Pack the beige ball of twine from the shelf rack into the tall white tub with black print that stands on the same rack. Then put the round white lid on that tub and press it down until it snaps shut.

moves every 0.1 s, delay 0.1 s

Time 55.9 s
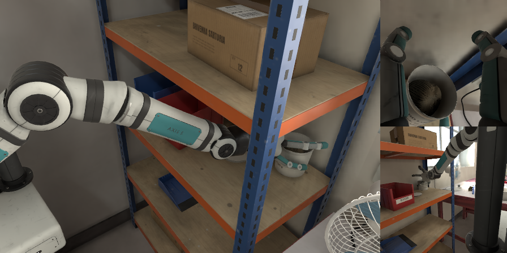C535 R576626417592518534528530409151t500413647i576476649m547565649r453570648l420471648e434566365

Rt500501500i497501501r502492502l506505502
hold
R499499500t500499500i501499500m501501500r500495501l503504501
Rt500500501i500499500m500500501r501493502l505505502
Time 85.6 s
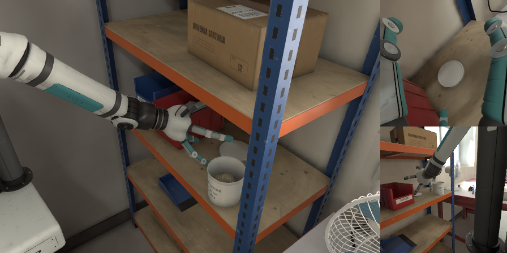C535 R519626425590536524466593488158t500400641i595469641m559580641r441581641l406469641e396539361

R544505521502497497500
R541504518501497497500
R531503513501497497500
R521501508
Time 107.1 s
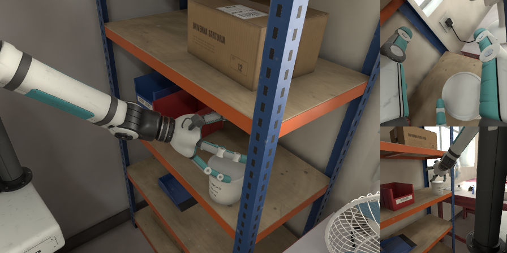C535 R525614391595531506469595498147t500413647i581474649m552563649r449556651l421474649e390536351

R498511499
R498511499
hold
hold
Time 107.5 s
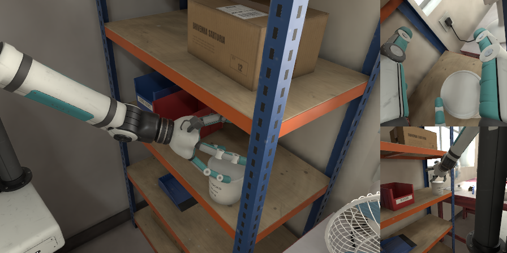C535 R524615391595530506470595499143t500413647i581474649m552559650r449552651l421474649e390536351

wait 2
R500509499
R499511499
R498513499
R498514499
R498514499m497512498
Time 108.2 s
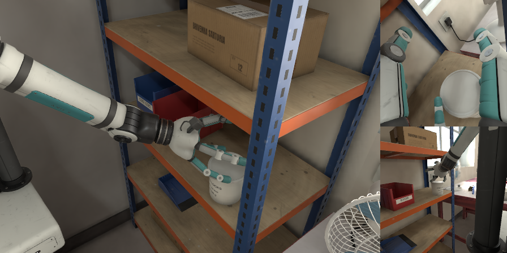C535 R524615391595530506470595499141t500413647i581474649m552557650r449549651l421474649e391536352

R498515499
R498517499
R498517499
R498518499
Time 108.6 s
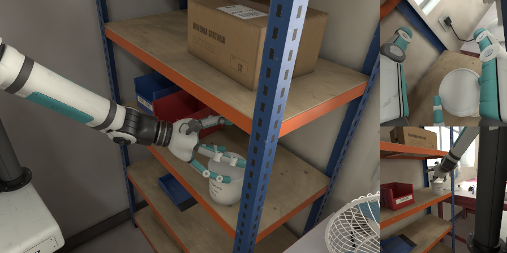C535 R523617391595530506470595499136t500413647i581474649m552552651r449544652l421474649e391536352

R498519499
R498519499
hold
R499518499
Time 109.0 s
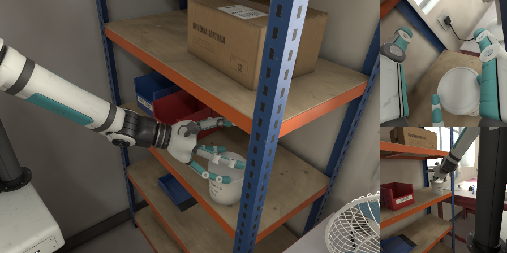C535 R523618391595529506471596499132t500413647i581474649m552547651r449539652l421474649e392536352

hold
hold
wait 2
R499518499
R499519499
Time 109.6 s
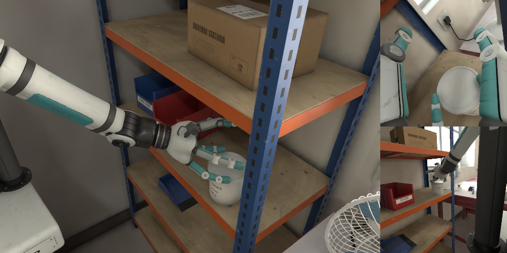C535 R523618391595529506471596499131t500413647i581474649m552546651r449538651l421474649e392537352

R498521499
R498522499
hold
hold
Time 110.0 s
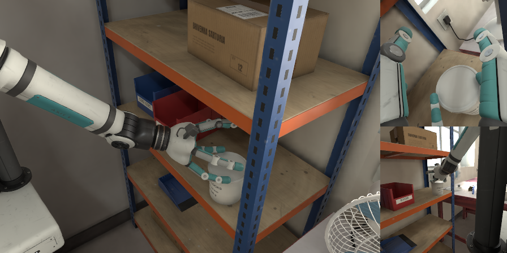C535 R522619391596529506471596499128t500413647i581474649m553541651r449534651l421474649e392537353

Rt500504501i495501500m494523498r505530498l504501500
hold
Rt500504500m494524498r505531498
hold
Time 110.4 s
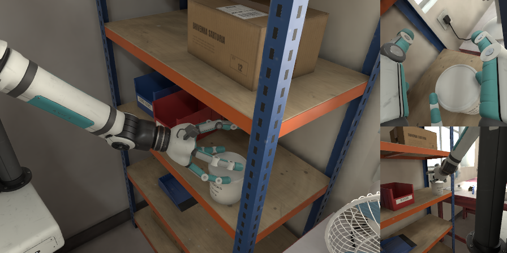C535 R522620391596529506471596499124t500416648i577475649m553540650r449532650l425475649e393537353

hold
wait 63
R500511499
R502505499
R503501499
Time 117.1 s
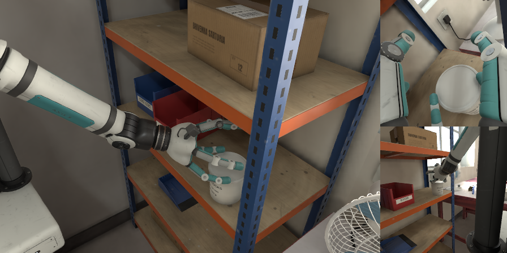C535 R523619391595529506471596499124t500418648i576475649m553541650r449534650l425476649e392537353

R503498499
R503496499
R502495499m494513499
R498498499
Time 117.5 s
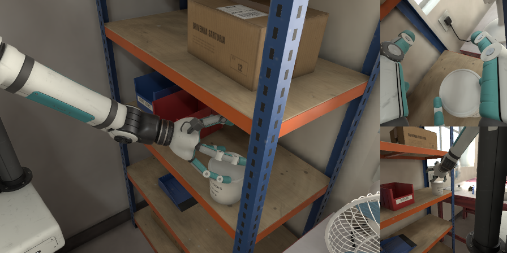C535 R524616391595531506469595498138t500418648i576475649m553557649r448550650l425476649e391536352

R495501498r505513499
R493502498
R493502498
R496498499
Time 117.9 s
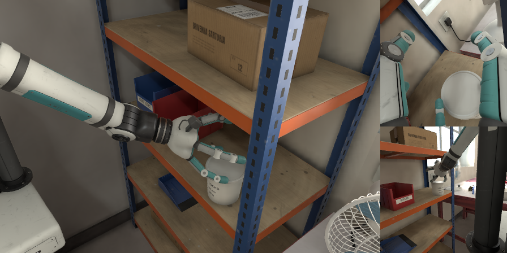C535 R523615391595531506469595498142t500418648i576475649m553561648r448554649l425476649e389536351

R499494499
R500492499
R500491499r505504500
R499491500
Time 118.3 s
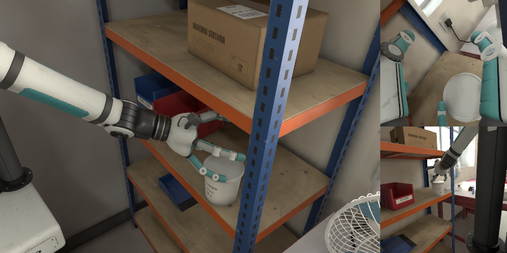C535 R523612390595531506469595498149t500418648i576475649m553565647r448564648l425476649e387535350

R499491500
hold
hold
R499499499
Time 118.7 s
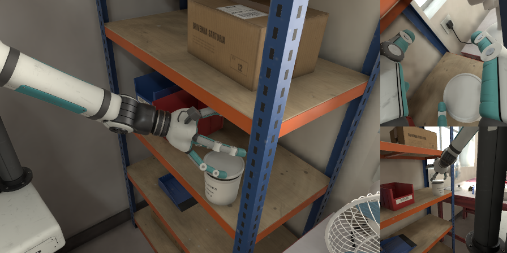C535 R523610391595531506469595498150t500418648i576475649m552565647r448565647l425476649e386535349

hold
hold
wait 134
R499500496504500499500
R499501493509500498500
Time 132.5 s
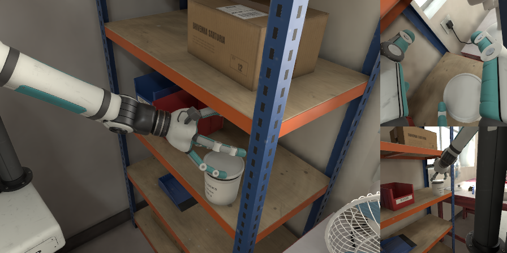C535 R523610391595531506469595498150t500418648i576475649m552565647r448565647l425476649e386535349

R499502491511500498500
R500503491510500499500
R500503494506500500500
R499504498
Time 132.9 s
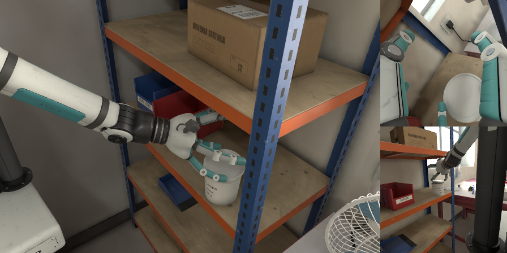C535 R523610388596528510471595511150t500418648i576475649m552565647r448565647l425476649e386535348

R499503501
R499501502
R499500502
R499499502
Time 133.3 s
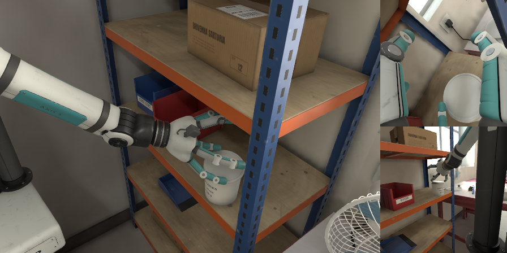C535 R523612388595528510471595513150t500418648i576475649m552565647r448565647l425476649e386535348

R499499503499500500500
R499500503498500500500
R499501503497500500500
R499501504496500499500
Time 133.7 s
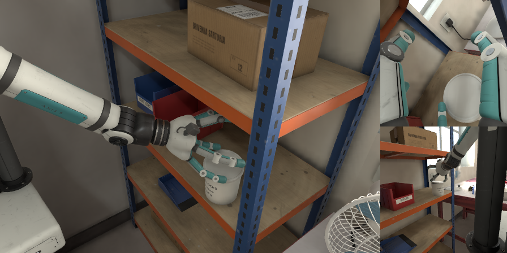C535 R522612389595528510471595511150t500418648i576475649m552565647r448565647l425476649e387535349

R499501504496500499500
R499501503496500500500
R499501503496500500500
R499502503495500500500
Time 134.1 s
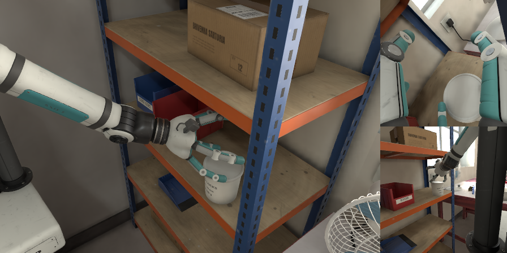C535 R522613391596528508471596505150t500418648i576475649m552565648r448565647l425476649e388535350

R499502503495500500500
R499503503496500499500
R499503502
R499505500
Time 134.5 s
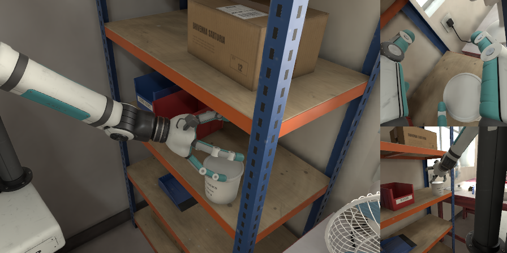C535 R522614392596528506472596499148t500418648i576475649m552564648r448563648l425476649e389536351

R498506499
R498507499
R498508499
R498509499
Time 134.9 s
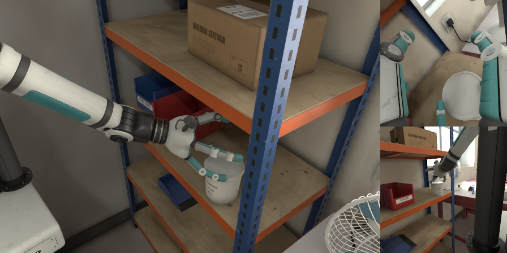C535 R522615392596528506472596498144t500418648i576475649m553559648r448558649l425476649e389536352

hold
hold
hold
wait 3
R499508499
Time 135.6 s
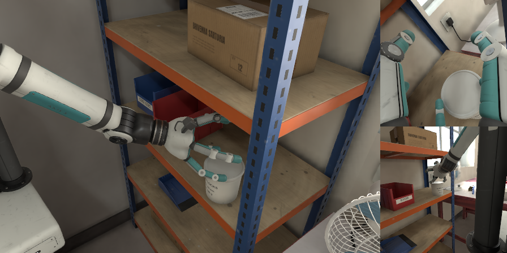C535 R521616392596528506472596498140t500418648i576475649m553556649r448555649l425476649e390536352

R498510499
R498511499
R498512499
R498514499
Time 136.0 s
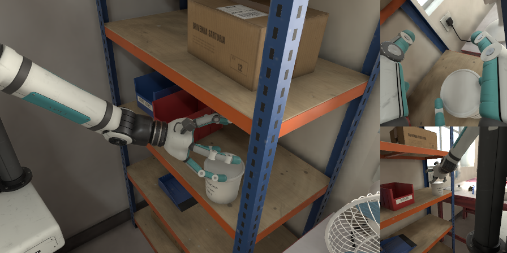C535 R521617392596527506473596498137t500418648i576475649m553552649r448551649l425476649e390536352

R498515499
R498515499
R498516499
R498516498
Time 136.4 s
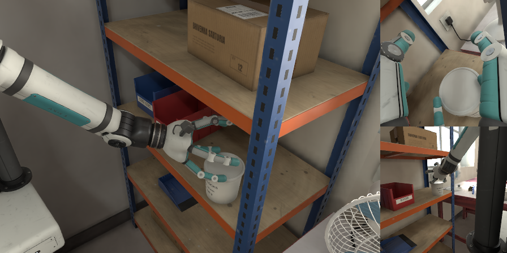C535 R520618392596527506473596498132t500418648i576475649m553547649r448546650l425476649e391536352

R498517498
R498518499
R498518499
hold
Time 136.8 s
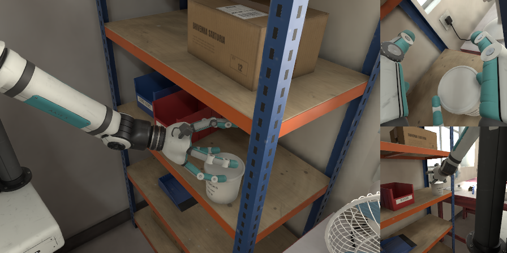C535 R520619392596526506474596498128t500418648i576475649m553541649r448542649l425476649e392536353

R499516499
hold
hold
hold
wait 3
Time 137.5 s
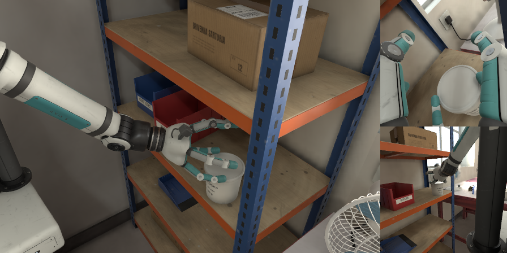C535 R520620392596526506474597498126t500418648i576475649m553540649r448540649l425476649e392537353

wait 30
R499514499t500499500m496523499r503523499
R500511499t500498500i501500500m496524499r502524499l499500500
R501506499t500496499i505499499m498527498r500527498l495498499
R502502499t500494499i509498498m501530498r498530498l490497498
R503500499t500494499i508497498m502529497r497529497l490497498
R503499499m503530495r496531495
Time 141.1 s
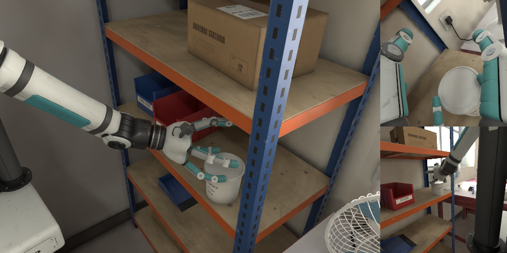C535 R520619392596527506473596498132t500415647i579474648m553544649r448544650l422475648e391536352

R503499499m503530493r495531493
R502498499i501500500m504530491r495530491
R502498499t500501500m504527490r496526490l501500500
R502496499t500497498i503499498m505531487r500507496l498499498
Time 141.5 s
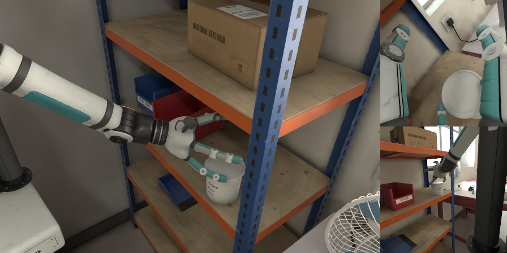C535 R522616393596528506473596498156t500410646i585472647m554559650r444569648l414472646e390536352

R503494499501500500500t500499499i501500499m500514494r503494502l499500499
R502493499t500496498i504499498m499497501r502493502l496499498
R502493499t500500501i501500500m497488506r502493503l499500500
R502493499t500497499i503499498m499492503r499499500l497499498
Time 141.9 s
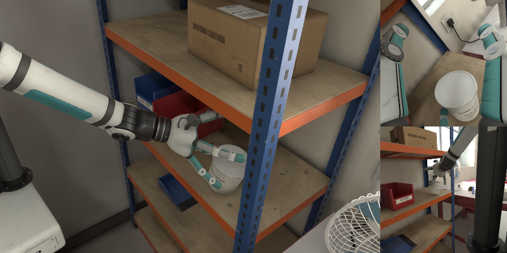C535 R523614393596529506471596498158t500408645i587472645m557585640r445578644l413472645e389536351

R501493499t500495497i505498497m502499499r497503498l494498497
R494495499500500502500
R484496499500499504500
R472497498500499507500r500501499
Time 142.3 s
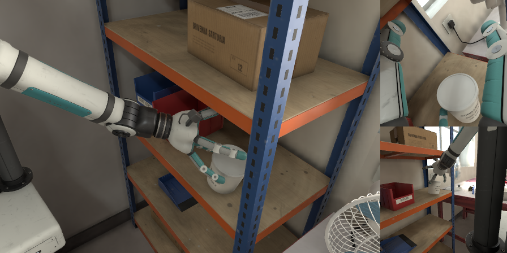C535 R523611392595530506470595498158t500403643i592470643m557579642r442579643l407470643e388535350

R463498497499498510500i501500499l500500499
R460499497499498512500
R461500497499498512500
R463500497499498511500
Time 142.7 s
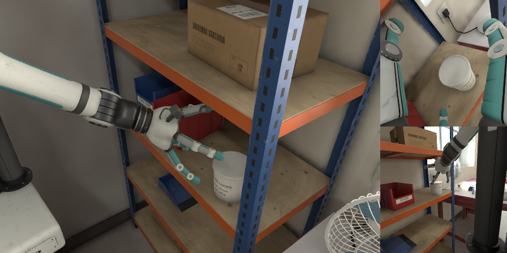C535 R509611391590542508458591496158t500401642i593470642m558580642r442579642l407470642e375533344

R464500497499498511500
R467500498499498510500
R475500499499498508500
R484501499499498505500
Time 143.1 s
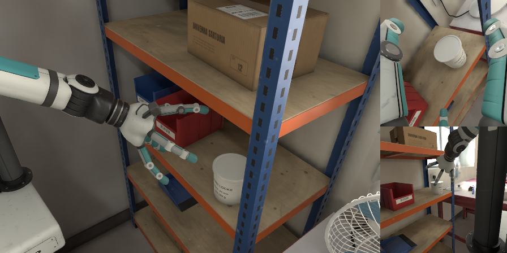C535 R493611390583555510445583493158t500402642i594470642m558580642r442579642l407470641e362533337

R492501499
R498500499500500501500
hold
hold
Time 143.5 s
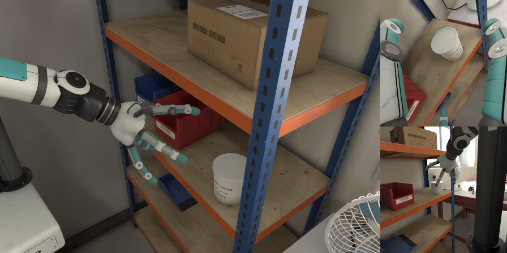C535 R489612390580559511442581492158t500402642i594470642m558580642r442580642l406470641e359533335

R499499499
hold
hold
hold
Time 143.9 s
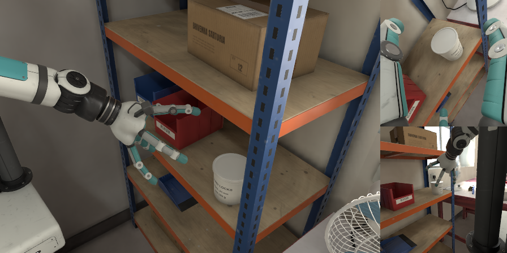C535 R489612390580559511441581492158t500402642i594470642m558580642r442580642l406470641e359533335

hold
hold
hold
hold
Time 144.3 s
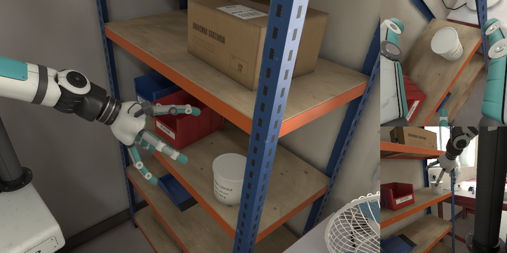C535 R489612390580559511441581492158t500402642i594470642m558580642r442580642l406470641e359533335

hold
hold
hold
hold
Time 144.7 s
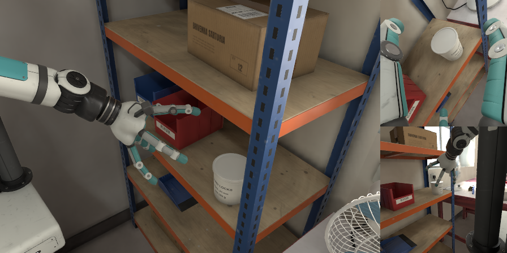C535 R489612390580559511441581492158t500402642i594470642m558580642r442580642l406470641e359533335

done
